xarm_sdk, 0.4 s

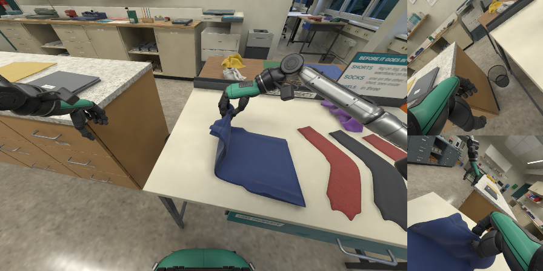R 555 -82 932, 4 23 -97, 18 96 24, 4, tips 15 36 124, 21 55 126, 7 54 128, -13 48 122, -28 49 109. L 497 352 921, -1 -1 -100, -100 1 1, 58, tips 15 -11 124, 21 -83 126, 4 -83 125, -13 -84 122, -27 -86 109. Base. Head 0 35. Camera 172 0 1233, 69 0 -73, 0 -100 0
right.set_servo_cartesian([555.1, -82.2, 931.6, 166.3, -0.1, 169.5])
right.set_gripper_position(32)
right.move_thumb(15.5, 35.9, 123.7)
right.move_index(21.2, 55.3, 126.1)
right.move_middle(6.7, 53.7, 127.6)
right.move_ring(-12.5, 48.4, 122.3)
right.move_little(-27.6, 49.1, 109.5)
left.set_servo_cartesian([496.6, 351.6, 921.2, 179.6, -0.4, -90.5])
left.set_gripper_position(510)
left.move_thumb(15.2, -10.8, 124.4)
left.move_index(21.0, -83.3, 125.5)
left.move_middle(4.0, -83.4, 125.4)
left.move_ring(-12.7, -84.2, 122.0)
left.move_little(-27.4, -86.1, 108.7)
base.move(0.0, 0.0, 0.0)
head.move(0.0, 35.5)

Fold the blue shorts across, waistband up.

right.set_servo_cartesian([547.5, -123.8, 934.9, 161.2, -0.5, 169.5])
right.set_gripper_position(0)
right.move_thumb(19.8, 72.1, 105.4)
right.move_index(19.2, 31.2, 115.1)
right.move_middle(4.9, 37.6, 119.3)
right.move_ring(-12.0, 47.8, 121.2)
right.move_little(-27.8, 49.0, 109.5)
left.set_servo_cartesian([496.5, 351.5, 921.2, 179.6, -0.3, -90.5])
left.set_gripper_position(512)
left.move_thumb(15.2, -11.3, 124.5)
left.move_index(20.9, -83.1, 125.5)
left.move_middle(3.9, -83.8, 125.3)
left.move_ring(-12.7, -84.0, 121.9)
base.move(0.2, 0.0, 0.0)
